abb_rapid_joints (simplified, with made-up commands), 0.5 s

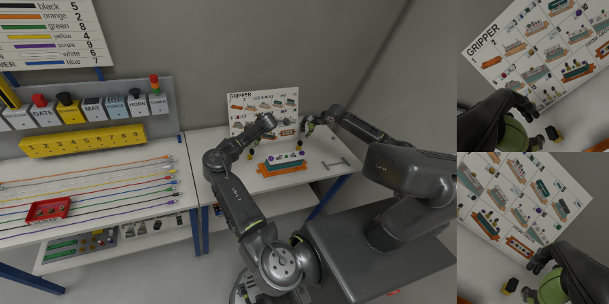R joints 80 47 -72 86 59 -72 39, 618 -278 131, 0 -2 -100, 100 -2 0, 27, tips 15 26 124, 23 68 125, 6 68 125, -10 40 66, -22 39 59. L joints 92 14 -89 75 59 -74 64, 617 14 129, -2 0 -100, -100 1 2, 27, tips 15 -26 124, 23 -68 125, 7 -68 125, -10 -40 66, -22 -39 59. Torso joints 352. Base. Camera -38 390 815, 65 -24 -72, -28 -96 7
T_ROB_R: MoveAbsJ [80.3,47.4,-71.7,85.5,58.7,-71.7,39.0], v10, fine, tool0;
T_ROB_R: g_MoveTo 26.9;
T_ROB_R: Set_thumb [14.5,25.8,124.4];
T_ROB_R: Set_index [23.4,67.6,125.2];
T_ROB_R: Set_middle [6.4,67.8,125.0];
T_ROB_R: Set_ring [-9.8,40.1,65.9];
T_ROB_R: Set_little [-21.6,38.8,59.4];
T_ROB_L: MoveAbsJ [91.7,14.0,-89.3,74.6,59.5,-74.2,64.4], v10, fine, tool0;
T_ROB_L: g_MoveTo 26.9;
T_ROB_L: Set_thumb [14.7,-25.9,124.4];
T_ROB_L: Set_index [23.3,-67.7,125.5];
T_ROB_L: Set_middle [6.6,-68.0,125.0];
T_ROB_L: Set_ring [-10.3,-40.0,65.8];
T_ROB_L: Set_little [-21.8,-39.4,59.2];
Set_torso [352.2];
Set_base [0.0,0.0,0.0];

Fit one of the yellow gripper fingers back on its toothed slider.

T_ROB_R: g_MoveTo 27.1;
T_ROB_R: Set_thumb [14.6,25.8,124.4];
T_ROB_R: Set_index [23.8,67.3,125.2];
T_ROB_R: Set_ring [-9.8,40.1,66.0];
T_ROB_R: Set_little [-20.6,38.9,59.7];
T_ROB_L: MoveAbsJ [91.6,14.1,-89.3,74.8,59.4,-74.2,64.5], v10, fine, tool0;
T_ROB_L: g_MoveTo 51.3;
T_ROB_L: Set_thumb [14.7,2.1,125.5];
T_ROB_L: Set_index [18.2,-98.0,126.3];
T_ROB_L: Set_middle [4.9,-44.8,94.1];
T_ROB_L: Set_ring [-10.3,-39.9,65.8];
T_ROB_L: Set_little [-21.5,-39.4,59.3];
